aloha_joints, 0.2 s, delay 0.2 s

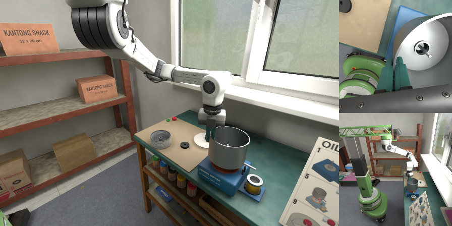R joints -31 63 103 119 -59 -91 64, 601 -198 182, 2 -2 -100, 43 -90 3, 7. Torso joints 524. Base. Camera 91 -445 562, 66 61 -43, 67 -74 -2
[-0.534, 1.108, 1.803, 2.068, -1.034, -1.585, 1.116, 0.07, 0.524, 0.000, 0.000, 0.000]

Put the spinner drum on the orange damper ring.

[-0.547, 1.089, 1.836, 2.050, -0.997, -1.552, 1.129, 0.00, 0.525, 0.000, 0.000, 0.000]
